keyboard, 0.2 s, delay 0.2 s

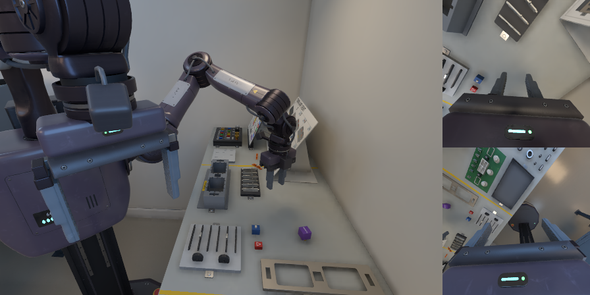R -119 181 217, 0 100 0, -80 0 -60, 110. L 175 433 626, 0 100 1, 87 -1 49, 41. Base. Camera 536, -1 43 90, 100 2 0

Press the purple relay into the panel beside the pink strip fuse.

R> d1 w1 L> w1 B 1 -2 -0.4
